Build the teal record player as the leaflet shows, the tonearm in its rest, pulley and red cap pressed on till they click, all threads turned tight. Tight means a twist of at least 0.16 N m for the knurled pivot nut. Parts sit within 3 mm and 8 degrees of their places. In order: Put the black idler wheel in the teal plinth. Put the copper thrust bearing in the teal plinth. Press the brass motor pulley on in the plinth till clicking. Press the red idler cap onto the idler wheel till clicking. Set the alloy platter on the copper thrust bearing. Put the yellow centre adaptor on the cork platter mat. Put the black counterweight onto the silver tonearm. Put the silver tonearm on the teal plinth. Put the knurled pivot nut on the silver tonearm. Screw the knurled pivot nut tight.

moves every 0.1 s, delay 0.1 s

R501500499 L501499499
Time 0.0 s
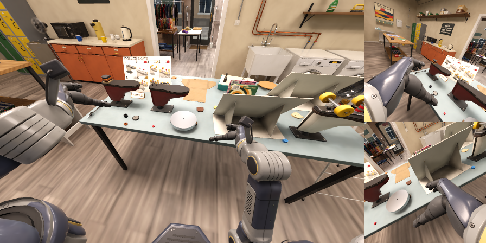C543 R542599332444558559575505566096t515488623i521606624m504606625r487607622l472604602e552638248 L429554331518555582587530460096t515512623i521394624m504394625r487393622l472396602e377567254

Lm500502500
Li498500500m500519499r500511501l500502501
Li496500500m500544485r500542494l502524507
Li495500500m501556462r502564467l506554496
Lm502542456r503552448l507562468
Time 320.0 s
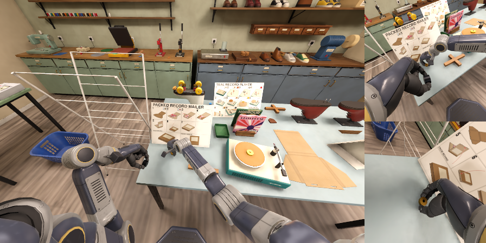C543 R484682360500600500447500585021t515528625i524564626m506563626r490540566l478539559e543626274 L460627312540591487470499405009t515469624i515435625m507455563r490457555l478458550e450639249

Rt502515496i499493498m500494497r500500497l501500498
Rt502519494i499491497m500492496
Rr500500497l501500497
Rt502518495i498490497m500491497r500500497
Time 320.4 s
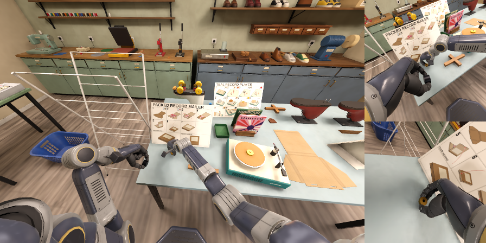C543 R484682360500600500447500585018t515529624i524563626m506563625r490540563l479539557e543626274 L460627312540591487470499405009t515469624i515435625m507455563r490457555l478458550e450639249

Rl500500498
Rt501512497i498492498m500494498r500500497l500500498
Rl500501498
R501496499r500501497l500501498
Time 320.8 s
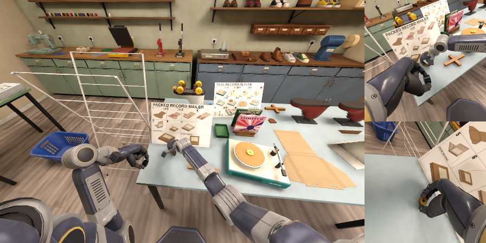C543 R484682360500600500447500585019t515529624i524563626m507562626r490540560l479540554e543626274 L460627312540591487470499405009t515469624i515435625m507455563r490457555l478458550e450639249

R501491498l500501498
R503484495
R506477490r500501498l500501498
R510470485
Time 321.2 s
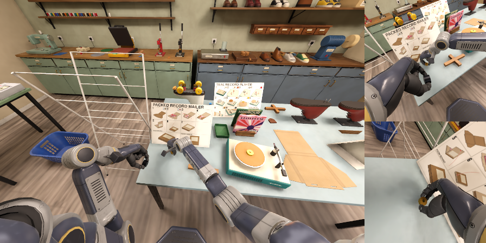C543 R485678359500600500447500585019t515529624i524563626m507562626r490541558l478541552e543626273 L460627312540591487470499405009t515469624i515435625m507455563r490457555l478458550e450638249

R513463480t501514496
R518462477499503500500t501516495i499491497m499493497r499501499
R524466475499506500500t501518495i499490497m499492497
R531472474500509500500
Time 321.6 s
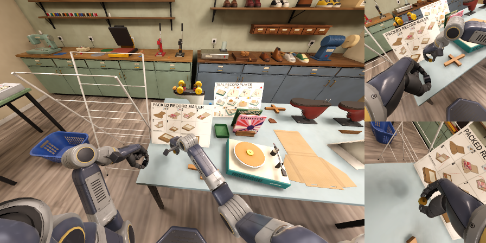C543 R493661349500600500451500587018t515529624i524563626m506562625r490542556l478542551e548632265 L460627312540591487470499405009t515469624i515435625m507455563r490457555l478458550e450639249

R536477473500512500500i498490497r500501500
R538479472499514500500
R539480472499514500500
R539480473499514499500
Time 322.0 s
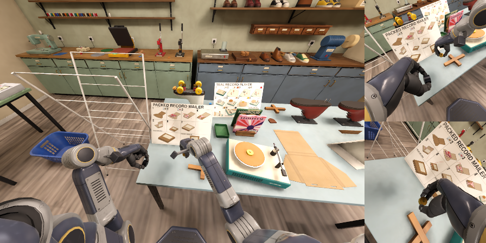C543 R509651338499600501469499595018t515529624i524563626m506562626r490543556l478542551e553636253 L460627312540591487470499405009t515469624i515435625m507455563r490457555l478458550e450639249

R539481472499514499500
R539481472499514500500
R539480473499514500500
R539480473499514499500
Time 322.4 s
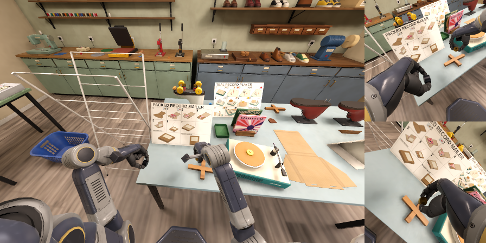C543 R526643326499600500490499599018t515529624i524563626m506562626r490543556l478542551e555638243 L460627312540591487470499405009t515469624i515435625m507455563r490457555l478458550e450639249

R539480472499514499500
R539480472500514500500
R538480472500514500500
R538481473499514499500
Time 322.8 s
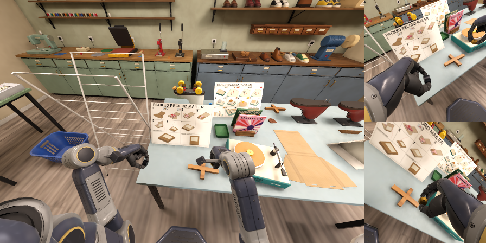C543 R541635316499600501508499600018t515529624i524563626m506562626r490543556l478542551e556639238 L460627312540591487470499405009t515469624i515435625m507455563r490457555l478458550e450639249

R536482475499513499500
R531485479499511500500
R523489484499508500500
R513493490499505499500
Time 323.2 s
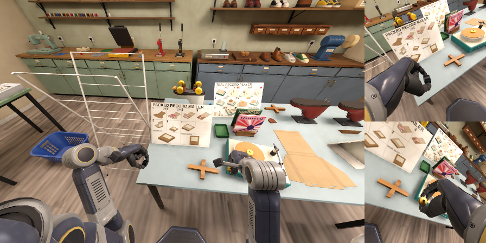C543 R556628306499600500527500596018t515529624i524563626m506562626r490543556l478542551e555639236 L459627312540591487470499405009t515469624i515435625m507455563r490457555l478458550e450639250

R506496495t502515495i498491497m500493497
Rt501513497i499492498m500495498
hold
hold
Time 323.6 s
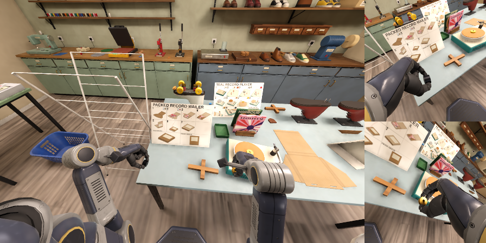C543 R557627305500600500529500596019t515529625i524563626m506562626r490543556l478542551e555639237 L460627312540591487470499405009t515469624i515435625m507455563r490457555l478458550e450639250

hold
hold
R499500499
hold
hold
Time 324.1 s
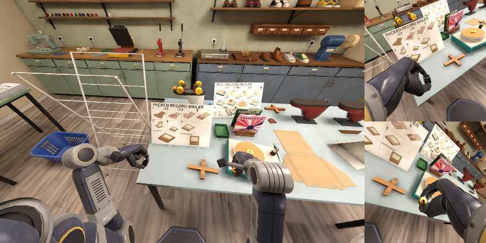C543 R557627305500600500529500596019t515529625i524563626m506562626r490543556l478542551e555639237 L460627312540591487470499405009t515469624i515435625m507455563r490457555l478458550e450639250

hold
B501498500
B503493500
R501500499 B505486500
B508478500
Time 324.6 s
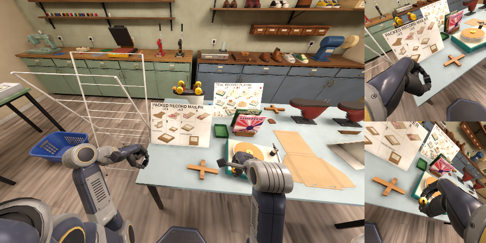C543 R558627305501600500529500596019t515529625i524563626m506562626r490543556l478542551e557639237 L460627312541590487470500405009t515469624i515435625m507455563r490457555l478458550e452639250

B511470500
B514463500
B516457500
B518451500
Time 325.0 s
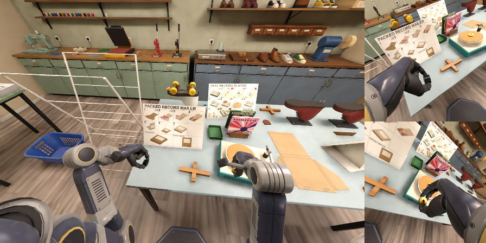C543 R558627305500600500529500596019t515529625i524563626m506562626r490543556l478542551e556639237 L460627312540591487470500405009t515469624i515435625m507455563r490457555l478458550e451639250

B519446500
B521443500
B522440499
B523437499
